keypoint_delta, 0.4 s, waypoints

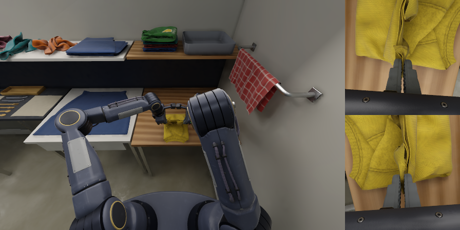R 81 605 502, -24 94 23, 5 -22 97, 6. L -45 604 505, 23 94 24, 5 23 -97, 3. Base. Head 0 47. Camera 1467, 0 73 68, 100 0 0

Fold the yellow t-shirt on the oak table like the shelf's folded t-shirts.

R500500498501501496501499504 L499500498500499505501501496 B500500500
